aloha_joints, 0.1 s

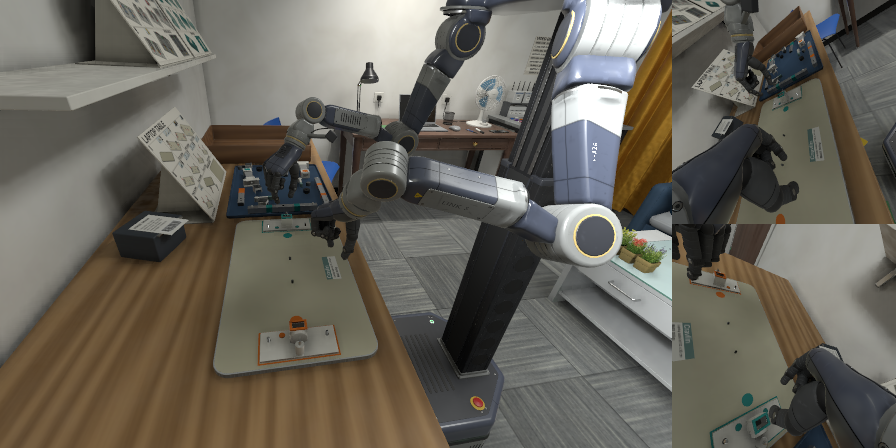R joints 5 27 -15 77 25 -71 -33, 559 -90 931, 1 -2 -100, 75 66 -1, 20, tips 15 22 124, 16 71 125, 7 44 74, -10 40 66, -21 39 59. L joints 62 31 -73 92 57 -76 -51, 455 163 932, 2 1 -100, -43 90 0, 20, tips 15 -22 124, 15 -71 125, 7 -44 74, -10 -40 66, -21 -39 60. Torso joints 709. Base. Camera 568 678 1298, -17 -84 -51, -98 17 5
[1.076, 0.535, -1.270, 1.609, 0.995, -1.321, -0.895, 0.21, 0.015, -0.022, 0.124, 0.015, -0.071, 0.125, 0.007, -0.044, 0.074, -0.010, -0.040, 0.066, -0.021, -0.039, 0.060, 0.094, 0.465, -0.264, 1.347, 0.443, -1.238, -0.580, 0.21, 0.015, 0.022, 0.124, 0.016, 0.071, 0.125, 0.007, 0.044, 0.074, -0.010, 0.040, 0.066, -0.021, 0.039, 0.059, 0.709, 0.000, 0.000, 0.000]

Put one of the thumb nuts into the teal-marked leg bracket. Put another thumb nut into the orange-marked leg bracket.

[1.059, 0.540, -1.268, 1.607, 0.989, -1.317, -0.880, 0.21, 0.015, -0.022, 0.124, 0.015, -0.071, 0.125, 0.006, -0.044, 0.074, -0.010, -0.040, 0.066, -0.021, -0.039, 0.059, 0.101, 0.468, -0.260, 1.338, 0.453, -1.236, -0.593, 0.21, 0.015, 0.022, 0.124, 0.015, 0.071, 0.125, 0.007, 0.044, 0.075, -0.010, 0.040, 0.066, -0.021, 0.039, 0.060, 0.709, 0.007, -0.020, -0.015]
